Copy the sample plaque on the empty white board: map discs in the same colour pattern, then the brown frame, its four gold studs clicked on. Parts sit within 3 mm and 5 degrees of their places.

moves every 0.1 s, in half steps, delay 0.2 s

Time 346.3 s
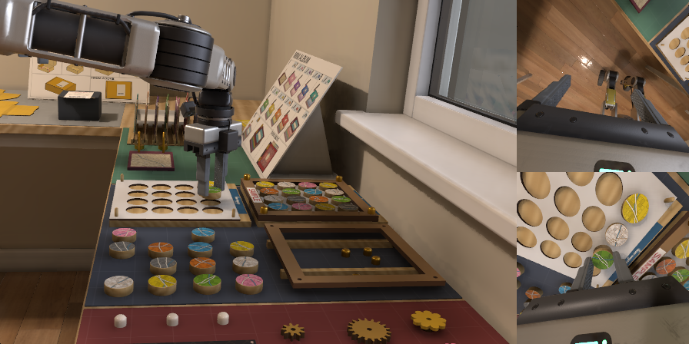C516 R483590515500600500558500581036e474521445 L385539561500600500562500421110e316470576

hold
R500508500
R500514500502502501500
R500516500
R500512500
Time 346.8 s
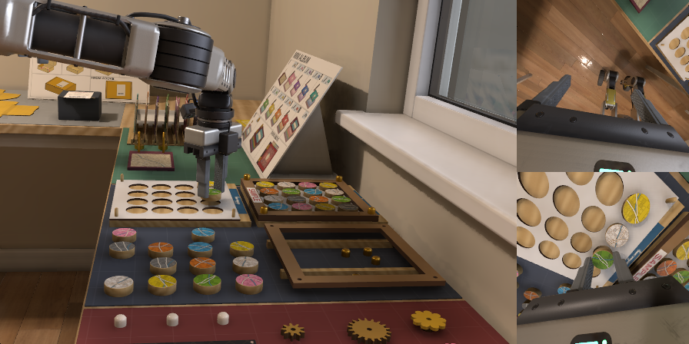C516 R483591515500600500558500582036e474522445 L385539561500600500562500421110e316470576

R500508500
R500506500500500500510
R500502500500500500509
hold
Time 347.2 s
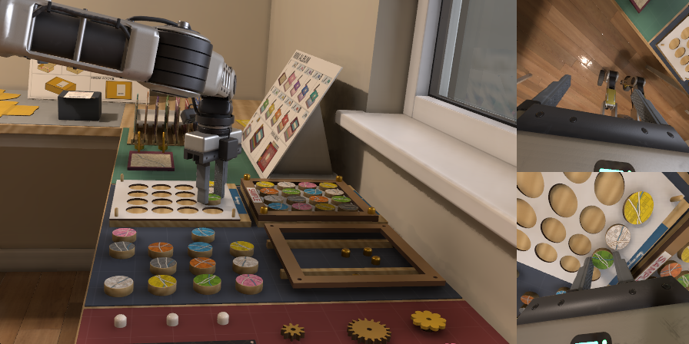C516 R483594515500600500558500581036e474523445 L385539561500600500562500421110e316470576

hold
R500496500
R501480498
R499466492
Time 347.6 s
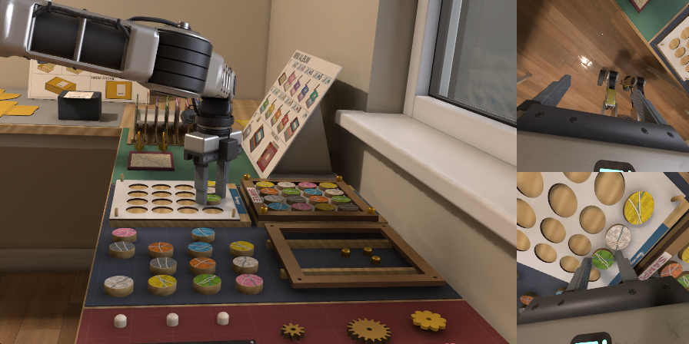C516 R483594515500600500558500581045e474523445 L385539561500600500562500421110e316470576

R494474471
R491490443500502500500
R488500416500504500500e513486417
R484502398
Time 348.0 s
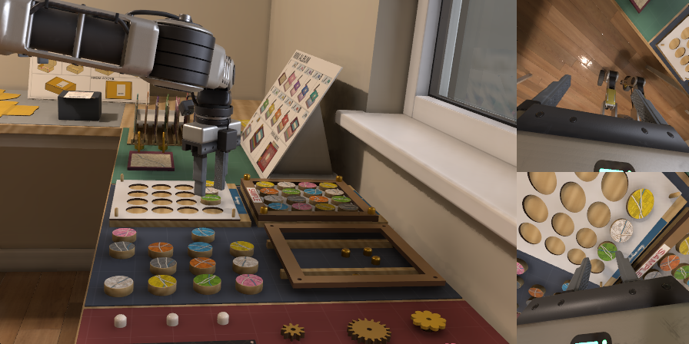C516 R482589511500600500559500581045e475521441 L385539561500600500562500421110e316470576

R483500390499504502500
R482500388499504502500
R482500388499504502500
R482502388499504502500
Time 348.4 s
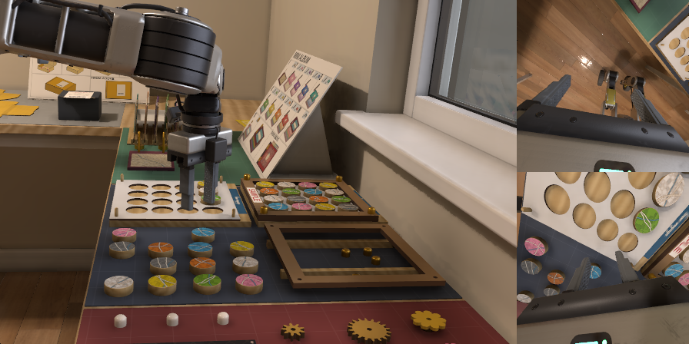C516 R479589489500600501561499579045e476518421 L385539561500600500562500421110e316470576

R483502390498504499500
R485502391498504499500
R484502398499504502500
R485504411499504502500
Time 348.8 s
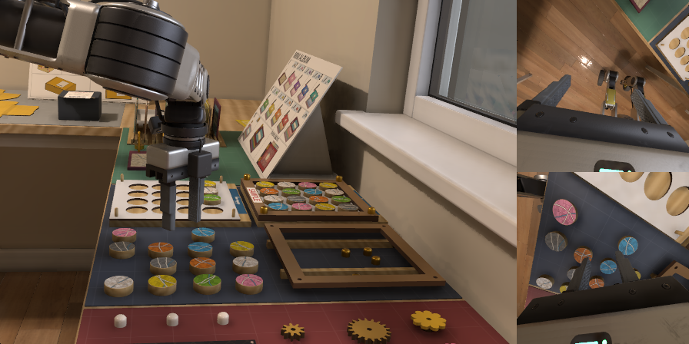C516 R474589466501600501563499578045e470517398 L385539561500600500562500421110e316470576

R489512434
R494522458
R496522479
R499516492
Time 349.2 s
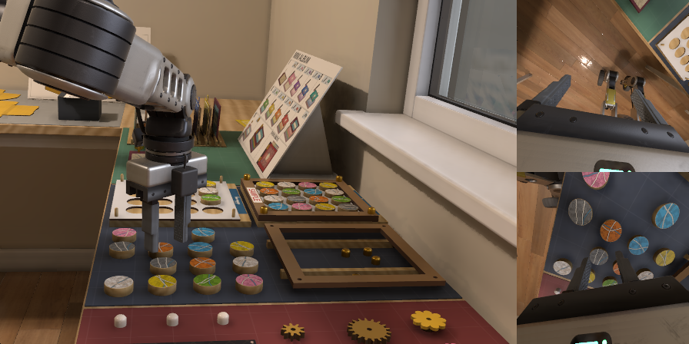C516 R471591449500600501565499576045e460514381 L385539561500600500562500421110e316470576

R500510497
R500504500
hold
hold
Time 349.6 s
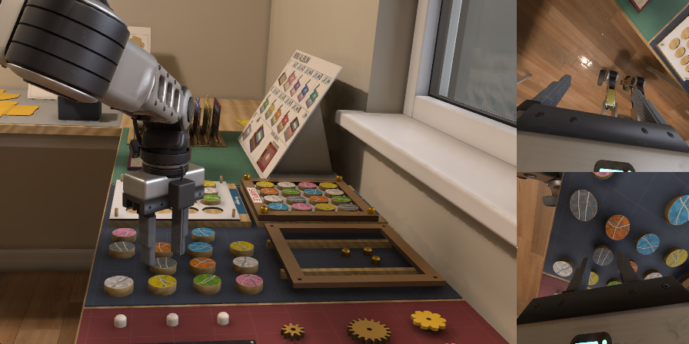C516 R471594447500600500565500576045e459514380 L385539561500600500562500421110e316470576

R500510500
R500520500
R500518500
R502508501500502500460
R500504500500502500460
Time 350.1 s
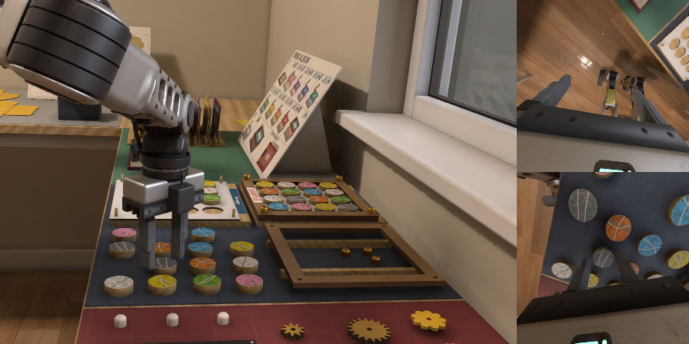C516 R471596447500600500565500576045e459515380 L385539561500600500562500421110e316470576

R500502500500500500460
hold
R500498500
R500482500500502500500
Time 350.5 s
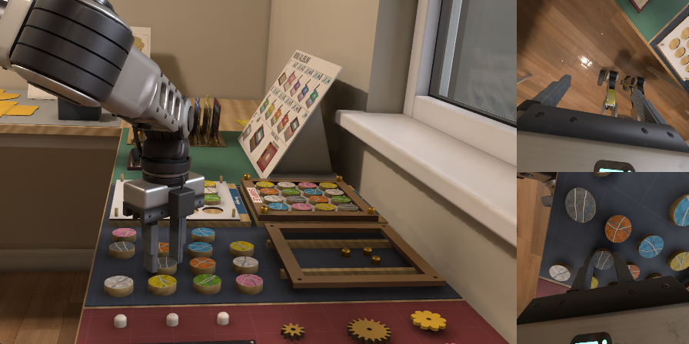C516 R471597447500600500565500576036e460515381 L385539561500600500562500421110e316470576

R501462508500506500500
R507456530500522500500
R514460558500542500500
R521476586500562500500e549502575
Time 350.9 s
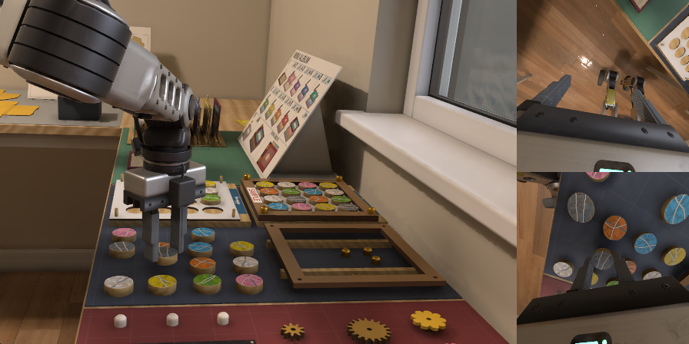C516 R471592448500600500568500573036e459515380 L385539561500600500562500421110e316470576

R524492604500576500500
R526498612500582500500
R523500612500584500500
R524500611501584498500
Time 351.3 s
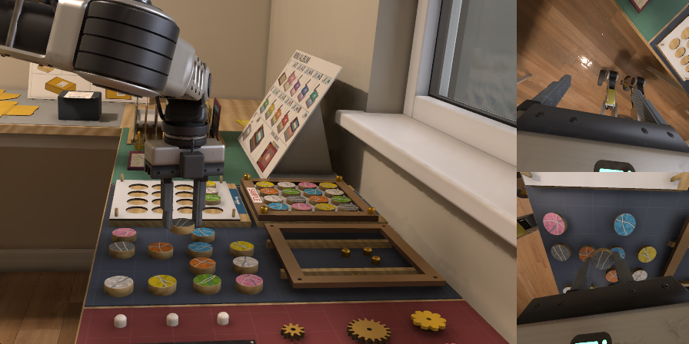C516 R476588467500600500594500534036e469515394 L385539561500600500562500421110e316470576

R524500611501584498500
R524500604501578498500
R521500591501568498500
R515504566501550498500
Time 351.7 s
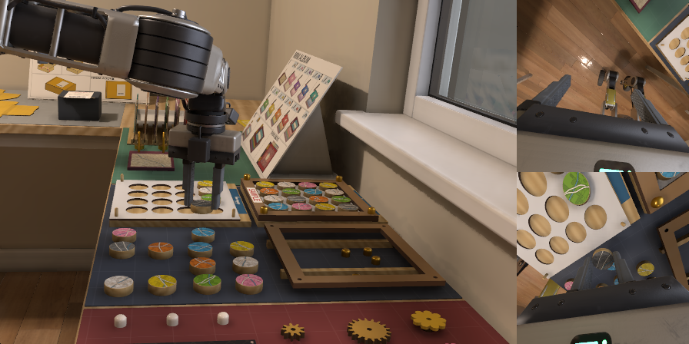C516 R482587491499600500596500473036e475519417 L385539561500600500562500421110e316470576

R510508543501534498500
R506514519501518498500
R502514507
hold
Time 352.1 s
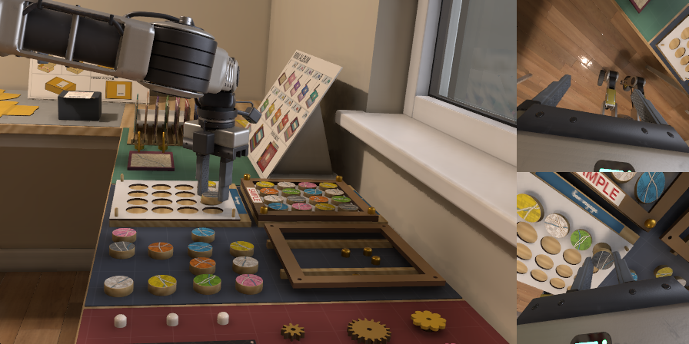C516 R485589504500600500582500443036e476521432 L385539561500600500562500421110e316470576

R501502498500500500500
R501500498
hold
R500502500
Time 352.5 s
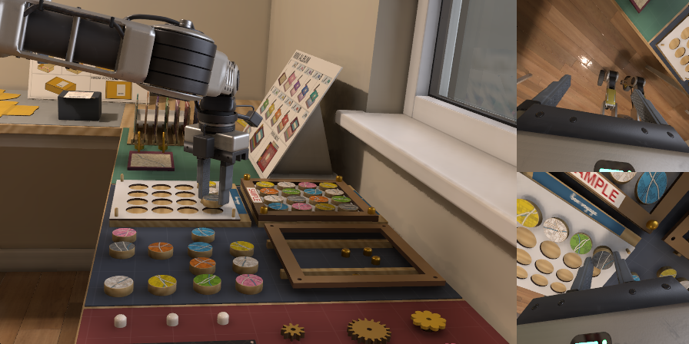C516 R485590504500600500581500442036e476522433 L385539561500600500562500421110e316470576

R500508500
R500516500
R500518500
R500514500
R500508500
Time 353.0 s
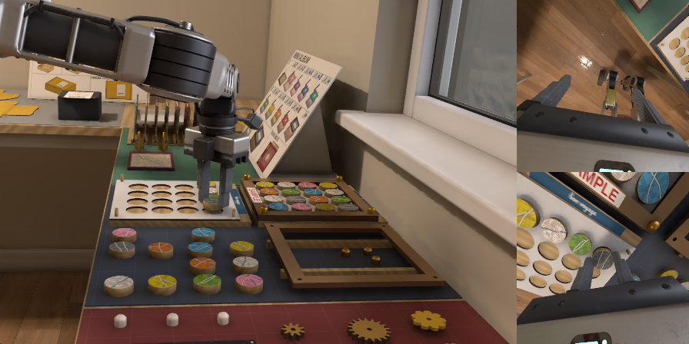C516 R485592504500600500581500442036e475523434 L385539561500600500562500421110e316470576

R500504500499500502510
R500502500500500500509
R500502500500500500500
hold
